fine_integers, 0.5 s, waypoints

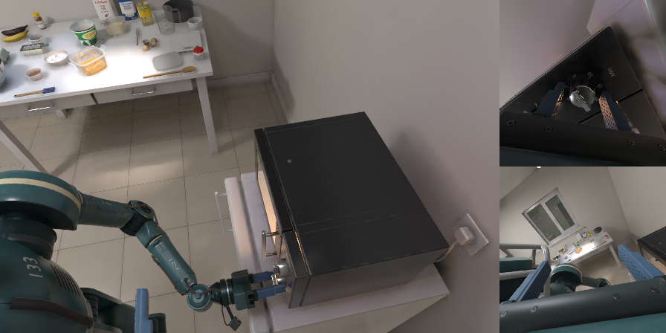R 290 -83 1500, -3 100 -7, 96 0 -29, 110. L 536 77 946, 100 1 0, -1 75 -66, 58. Camera 443 -178 1780, 9 61 -78, 98 -19 -4
28971,-8343,149990,-13766,-10434,-9415,11000,53564,7678,94627,-5739,14893,-5608,5784

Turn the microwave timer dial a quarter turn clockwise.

28965,-8340,149990,-13764,-10435,-9415,11000,51030,7486,94570,-5837,14931,-5677,8383
